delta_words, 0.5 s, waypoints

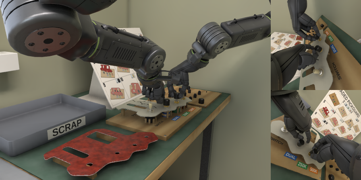R 134 214 732, 0 100 0, -73 0 68, 11, tips 13 29 104, 19 53 105, 4 52 105, -8 33 50, -18 34 45. L 56 241 682, -10 99 10, -35 6 -94, 0, tips 28 -65 79, 25 -97 100, 5 -33 54, -8 -32 50, -19 -32 46. Base. Camera 273, 0 26 96, 100 -1 0

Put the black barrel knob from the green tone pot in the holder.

R up 13 away 1 tipaway 0 close 11t503527487i498485494m500487493r500501498l500500500 L left 2 down 14 near 4 tipnear 3 tipleft 2 open 1t500499500i498533506m500500500r500500500l500500500 B500500500
